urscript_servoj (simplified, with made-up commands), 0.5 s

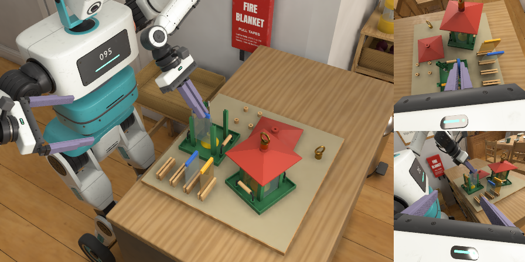R joints -7 53 56 137 -44 91 -3, 256 -216 1145, 23 88 -41, 86 -38 -33, 128. L joints 129 23 -108 124 -95 76 104, 446 69 1050, 56 4 -82, 8 -100 0, 7. Torso joints 347. Base. Camera 1001 -635 1878, -45 54 -71, 80 60 -5
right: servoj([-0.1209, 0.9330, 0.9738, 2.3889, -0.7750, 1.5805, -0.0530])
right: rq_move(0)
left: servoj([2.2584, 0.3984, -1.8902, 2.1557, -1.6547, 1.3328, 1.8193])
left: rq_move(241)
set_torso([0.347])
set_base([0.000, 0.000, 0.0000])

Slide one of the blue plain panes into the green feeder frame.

right: servoj([-0.1200, 0.9342, 0.9744, 2.3882, -0.7736, 1.5803, -0.0524])
left: servoj([2.1987, 0.3623, -1.9680, 2.1919, -1.7682, 1.2854, 1.9185])
left: rq_move(255)
set_base([0.000, 0.000, 0.0001])
